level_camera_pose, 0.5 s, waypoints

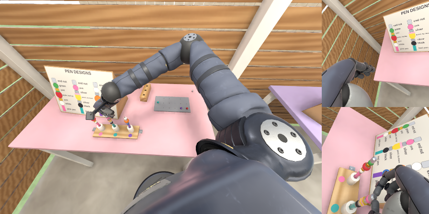R -270 461 305, 1 100 0, -91 1 42, 1, tips 17 35 106, 20 57 108, 6 45 62, -10 42 56, -22 42 51. L -514 179 53, 0 100 0, 56 0 -83, 96, tips 15 12 123, 21 -106 124, 4 -106 125, -13 -107 122, -28 -104 102. Base. Head -34 52. Camera 620, 0 79 62, 100 0 0
R432615326501600500409501542001t500500500i500500500m500500500r500500500l500500500 L372545263500600500556500417096t500500500i500500500m500500500r500500500l500500500 B500500500 E500500

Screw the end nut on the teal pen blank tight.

R433615326500600500487500599000t502510495i501491496 L371545263
